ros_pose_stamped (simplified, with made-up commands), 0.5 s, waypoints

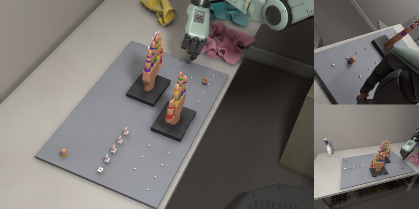R 495 -309 64, 12 0 -99, -6 100 -1, 0, tips 19 41 148, 23 68 150, 8 53 78, -13 50 70. Base. Camera 523 1120 1154, 3 -73 -69, -98 -14 10
pose: {position: {x: 0.4949, y: -0.3089, z: 0.0642}, orientation: {x: -0.031, y: 0.998, z: -0.001, w: 0.061}}
gripper: {position: 0.0003}
thumb: {thumb_x: 0.0189, thumb_y: 0.0411, thumb_z: 0.1483}
index: {index_x: 0.0228, index_y: 0.0684, index_z: 0.1504}
middle: {middle_x: 0.0078, middle_y: 0.0525, middle_z: 0.0782}
ring: {ring_x: -0.0133, ring_y: 0.0497, ring_z: 0.0697}
base: {forward: 0.0000, left: 0.0000, turn_left: 0.000}

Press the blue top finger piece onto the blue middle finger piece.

pose: {position: {x: 0.4976, y: -0.2617, z: 0.1169}, orientation: {x: 0.143, y: 0.988, z: -0.006, w: 0.059}}
thumb: {thumb_x: 0.0214, thumb_y: 0.0561, thumb_z: 0.1436}
index: {index_x: 0.0246, index_y: 0.0535, index_z: 0.1452}
middle: {middle_x: 0.0078, middle_y: 0.0536, middle_z: 0.0766}
ring: {ring_x: -0.0143, ring_y: 0.0514, ring_z: 0.0671}
base: {forward: -0.0002, left: 0.0000, turn_left: 0.000}
